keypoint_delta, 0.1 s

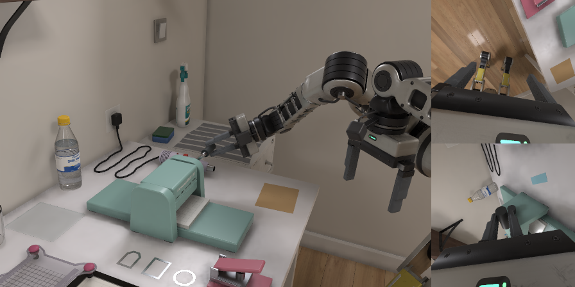R 13 472 1033, -91 42 -7, 42 89 -16, 22. L 308 367 653, 0 100 0, -38 0 93, 110. Camera 616, 2 41 91, 100 -5 0

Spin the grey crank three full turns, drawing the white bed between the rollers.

R467490513501503499497494501 L499500500
